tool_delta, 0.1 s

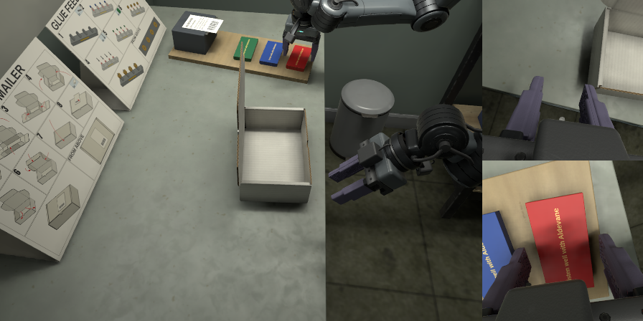R 181 746 1034, 4 99 14, 95 1 -32, 77. L 187 623 436, -64 76 2, 4 1 100, 42. Base. Camera 791, 0 78 63, 100 0 0

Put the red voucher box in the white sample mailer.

R499502517500500500500 L500499500 B500500500
